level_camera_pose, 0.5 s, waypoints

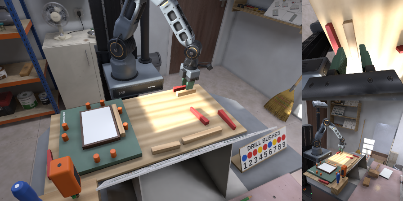R 193 500 745, 0 100 0, 36 0 -93, 31. Base. Camera 1420, 1 63 78, 100 -1 0
R548625436500600500536500407031 B500500500

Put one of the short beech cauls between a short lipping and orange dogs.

R548631436500600500536500407014 B499500500
